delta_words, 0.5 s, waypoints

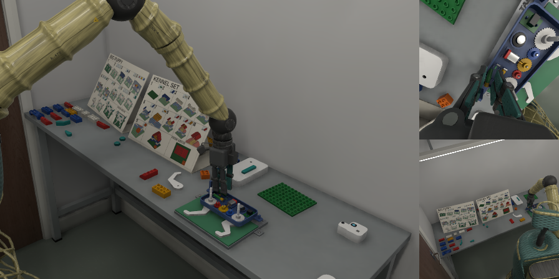R 67 716 1155, 4 100 -3, -53 0 -85, 20. Base. Camera 781, 1 43 90, 100 -3 0

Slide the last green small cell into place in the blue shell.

R down 7 B500500500
